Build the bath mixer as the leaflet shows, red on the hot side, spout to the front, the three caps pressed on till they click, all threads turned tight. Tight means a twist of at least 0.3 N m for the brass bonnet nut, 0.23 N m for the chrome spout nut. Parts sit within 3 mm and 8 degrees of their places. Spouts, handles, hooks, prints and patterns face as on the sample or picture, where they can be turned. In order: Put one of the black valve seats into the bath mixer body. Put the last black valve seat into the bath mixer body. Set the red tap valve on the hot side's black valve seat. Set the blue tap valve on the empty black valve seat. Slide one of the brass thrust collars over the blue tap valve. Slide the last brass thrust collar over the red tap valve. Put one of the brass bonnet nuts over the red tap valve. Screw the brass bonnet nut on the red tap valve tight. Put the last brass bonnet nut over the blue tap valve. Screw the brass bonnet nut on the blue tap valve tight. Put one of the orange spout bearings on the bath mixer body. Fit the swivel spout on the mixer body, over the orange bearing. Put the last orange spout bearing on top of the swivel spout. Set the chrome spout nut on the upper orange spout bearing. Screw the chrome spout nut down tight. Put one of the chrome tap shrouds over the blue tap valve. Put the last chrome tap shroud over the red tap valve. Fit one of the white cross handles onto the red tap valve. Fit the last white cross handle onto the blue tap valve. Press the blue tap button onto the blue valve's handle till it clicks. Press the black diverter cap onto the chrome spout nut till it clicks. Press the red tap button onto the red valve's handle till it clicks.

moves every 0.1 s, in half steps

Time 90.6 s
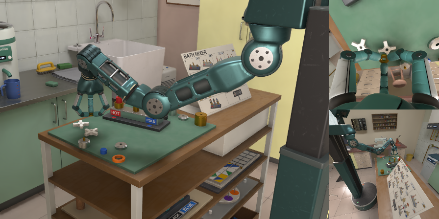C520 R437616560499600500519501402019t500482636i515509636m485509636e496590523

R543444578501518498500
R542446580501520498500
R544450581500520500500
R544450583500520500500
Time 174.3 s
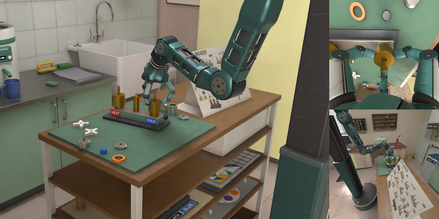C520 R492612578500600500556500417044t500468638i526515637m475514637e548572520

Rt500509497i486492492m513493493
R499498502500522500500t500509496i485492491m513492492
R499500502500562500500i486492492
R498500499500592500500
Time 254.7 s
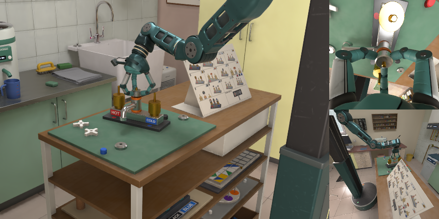C520 R474606588500600500572500569032t500475635i521512635m479512636e529552549

hold
hold
Rt500511494i485491490m515492490
R499500497500508500500t500510494i486492491m514492491
R499500497500538500500t500509495i487492492
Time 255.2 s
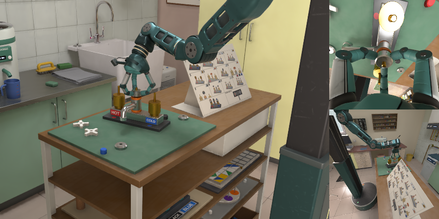C520 R474606588500600500574500568032t500475635i521512635m479512636e529552548

R499500497500570500500i487493492m513493492
R499500497500586500500m512493492
R499500497499590502500t500508495
R499500497499590502500i488493493
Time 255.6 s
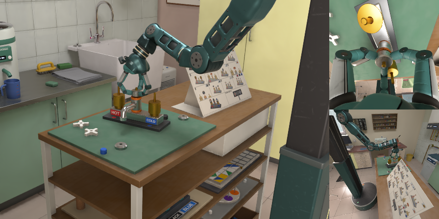C520 R474606588500600500598500518032t500475635i521512635m479512636e534559541

R499498497500590500500m512494493
R499498497500592500500
R499500497502586501500t500506497i491495495m509495495
R498500499502558501500t500502499i497498498m503498498
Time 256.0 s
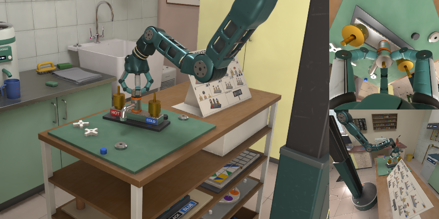C520 R474606588500600500590500456032t500475635i521512636m479512636e535564534

R498500499500520500500t500499500i501500500m499500500
R500500500500466500500t500499500
R500500500501418498500t500498500i501501500m499501500
R500502500500396500500t500498500i501501500m498501500
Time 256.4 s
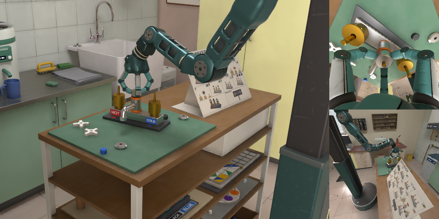C520 R474606588501600500596499472036t500473636i523513636m478513636e535563535

R500500500500392500500t500497500i502501500m497502500
R499500502500392500500t500498500m498501500
R499498502500390500500
R499498502500390500500
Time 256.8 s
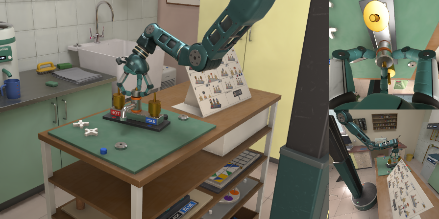C520 R474606587501600500587499549041t500470636i525514636m476514636e531556545

R497500501500392500500m499501500
R497500501498392499500i501500500
R500498500498398499500t500504500i498499500m502499500
R501498498499436502500t500506500i496498500m504498500
